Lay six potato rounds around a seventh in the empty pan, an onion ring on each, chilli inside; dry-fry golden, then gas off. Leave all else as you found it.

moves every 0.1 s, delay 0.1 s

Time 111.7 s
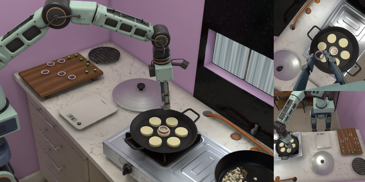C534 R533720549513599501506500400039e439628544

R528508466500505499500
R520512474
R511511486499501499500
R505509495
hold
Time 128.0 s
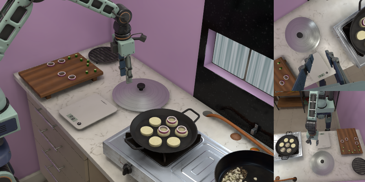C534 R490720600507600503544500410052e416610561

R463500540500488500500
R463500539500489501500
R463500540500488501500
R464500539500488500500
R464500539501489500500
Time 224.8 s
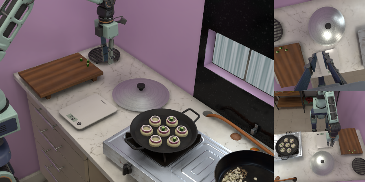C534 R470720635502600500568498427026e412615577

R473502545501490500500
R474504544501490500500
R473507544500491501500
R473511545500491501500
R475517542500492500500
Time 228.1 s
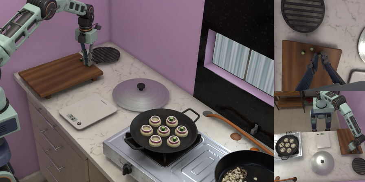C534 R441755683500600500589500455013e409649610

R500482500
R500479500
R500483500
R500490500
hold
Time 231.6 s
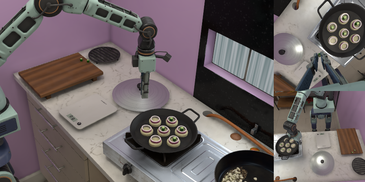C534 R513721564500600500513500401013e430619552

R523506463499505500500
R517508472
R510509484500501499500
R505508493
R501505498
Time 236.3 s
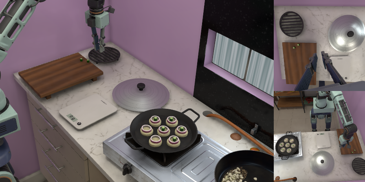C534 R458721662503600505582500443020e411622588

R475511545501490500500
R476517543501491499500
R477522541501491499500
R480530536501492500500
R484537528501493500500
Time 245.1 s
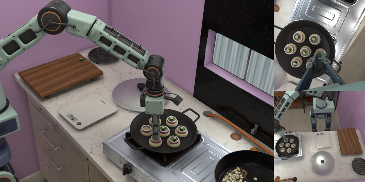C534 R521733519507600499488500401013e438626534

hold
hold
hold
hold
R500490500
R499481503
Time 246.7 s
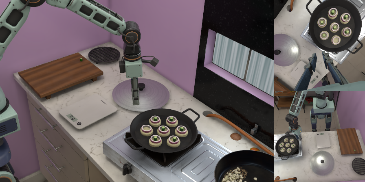C534 R501720560507600501510500401025e420609549

R475500548500489500500
R475499549500489500500
R474500549501489501500
R475500549501488501500
R475500548500488500500
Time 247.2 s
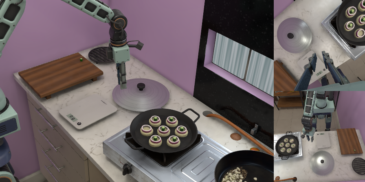C534 R487721587507600502531500405025e413606557

R475500548500488500500
R474500549500488500500
R475500549500488500500
R475500549501488501500
R475500548501488501500
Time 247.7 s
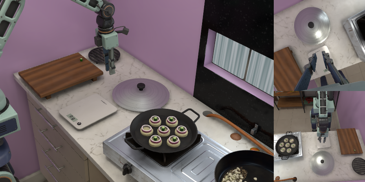C534 R473721614506600503552499415025e408606565

R476500548501488500500e500506515
R475500549500488500500
R475500549500488500500
R474500549501488500500
R475500548501489500500
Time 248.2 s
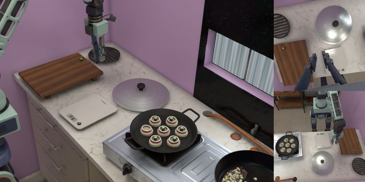C534 R460721642505600504570500429025e407611576

R476500547501489500500
R475502549500489500500
R475503549500490500500
R475506548501490500500
R475510547501490500500
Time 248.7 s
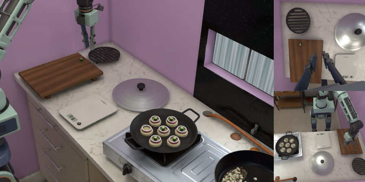C534 R446721668504600505583500445025e406620590

R476516547501491500500
R479522544501492500500
R481531538501492500500
R484538532501493500500
R490537521501496500500
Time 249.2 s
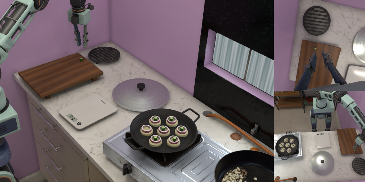C534 R434734692502600506591500459025e404638607

R495531510501498500500
R499521504
R500514501
hold
R500502499
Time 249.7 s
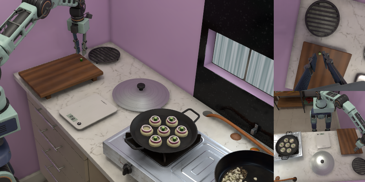C534 R432747696502600506593500462025e403649613

hold
hold
hold
R500507500
R500514500
R500516500
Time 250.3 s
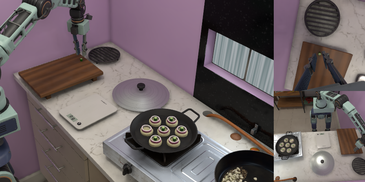C534 R432749696502600506593500462025e404650613

R499514500
R499510500
R500506500
R501502500
hold
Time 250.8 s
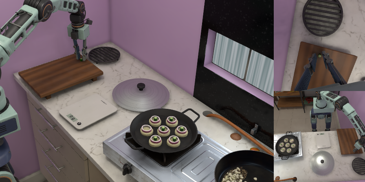C534 R431755696502600506593500462025e404653614

R500500500500500500487
hold
hold
hold
hold
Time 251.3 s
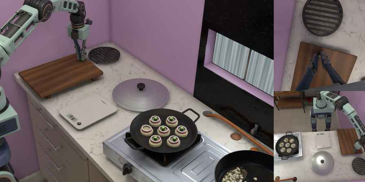C534 R431755696502600506593500462013e404653614

hold
R500491500
R500482500
R500479500
R500483500
R500491500
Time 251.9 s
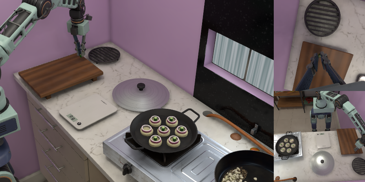C534 R431748696502600507593500462013e403650613

hold
hold
hold
R501488499500502500500
R502475496500503500500
R506464488500505499500
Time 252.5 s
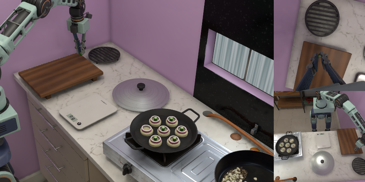C534 R432745696502600506592500461013e403648612

R510461479500507500500
R515464470500508500500
R520471462499508500500
R522479457499509500500
R524485453499510501500
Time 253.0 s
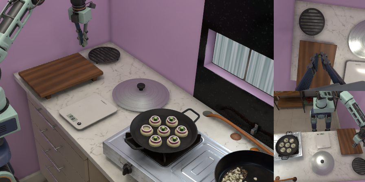C534 R438726683504600507586500450013e404629601

R525490452500510501500
R525494452500510500500
R524497452499510500500
R524499452499511500500
R526500452499511500500
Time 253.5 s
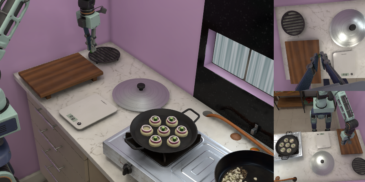C534 R451721656505600506575501434013e405615584

R526500451499511500500
R525500451499512500500
R525500451499512500500
R524500452499511500500
R524500453500511500500
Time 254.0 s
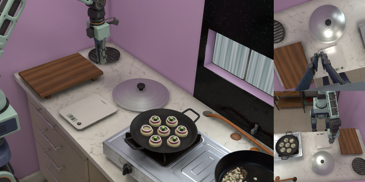C534 R465720629506600504558500419013e407608572

R525500453500512500500
R526500451499512500500
R525500451499512500500
R525500451500511500500
R525500451500511500500
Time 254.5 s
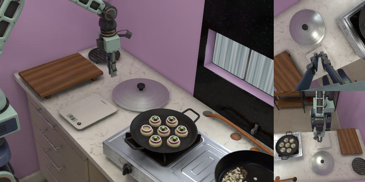C534 R479721602507600503539500408013e409606562

R526500451500511500500
R525501453499510500500e512503484
R525501452499510500500
R525500451500510500500
R525499451500510500500
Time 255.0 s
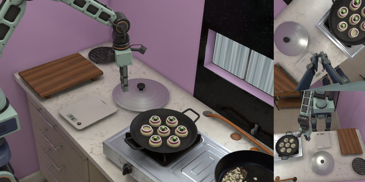C534 R493721575507600502519500402013e415607553

R525500451500509500500
R525501453499508500500
R525501451499508499500
R525502453500508499500
R520505461
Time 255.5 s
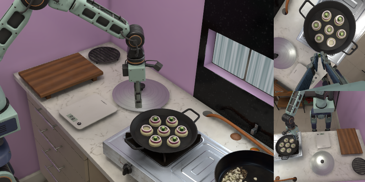C534 R506721548507600500502500400013e423611545

R515508471500502500500
R509509484
R504508493
hold
R500501499
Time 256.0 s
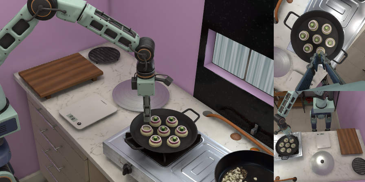C534 R513725534506600501498501400013e430617540

hold
hold
hold
R500508501
R501516501
R501519501
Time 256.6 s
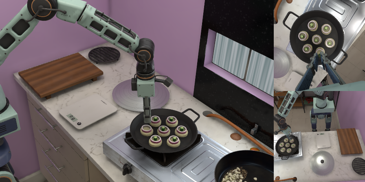C534 R513726534507600500498500400013e430617540

R500516501
R499511500
R500507500500500500507
hold
hold
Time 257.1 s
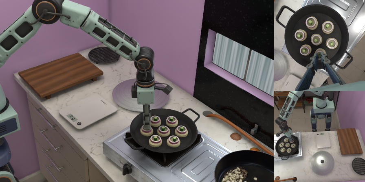C534 R514734534507600500498500400015e433620540

hold
hold
hold
R498489498
R497478496500501499500
R494474492501510497500
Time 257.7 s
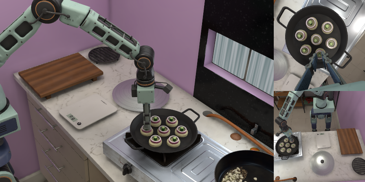C534 R513731534507600500498500400020e432619540

R490477487502519495509
R486481482504524493500
R482485478506527492500
R480489475509527491500
R481493474510527490500
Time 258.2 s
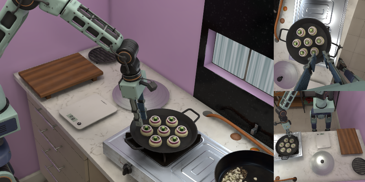C534 R506720524520598503459511409029e419608538

R480496473512526491500
R480499475514524491500
R481501474515523491500
R481503474517523492500
R481506475520522493500
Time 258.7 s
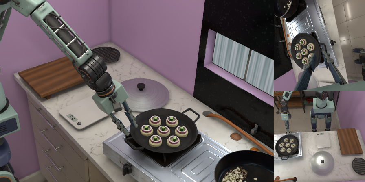C534 R495719510541590512427541444029e404600528

R482508475521521493500
R484509476522519494500
R485511477523518495500
R486514478525517496500
R487517479526515497500
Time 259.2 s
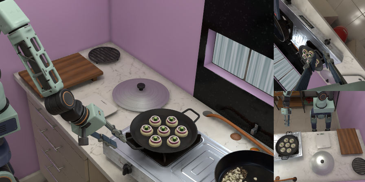C534 R485724497559576528422562496029e400601512

R488519481527514499500
R489521482528513500500
R490523485528511501500
R492525487528510502500
R494526489529508503500
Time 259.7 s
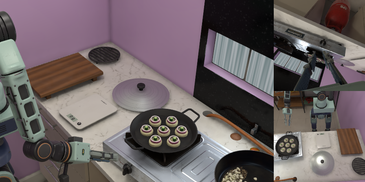C534 R479736487569555547427551546029e406616488

R496527491529506504500
R499527494528505505500
R500526497528504506500
R502523500524502506500
R504520502518501504500
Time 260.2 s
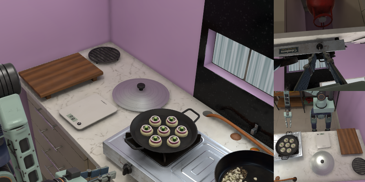C534 R477750484570531564430511571029e411644468

R507515505509501502500
R507509507502501501500
R505504505
hold
hold
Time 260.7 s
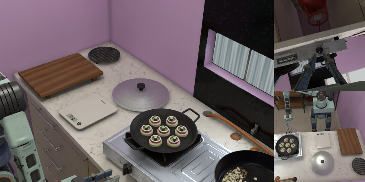C534 R480756486570524567431500572029e414656464

hold
hold
R504504504
R508507508
R512507512
R514506514
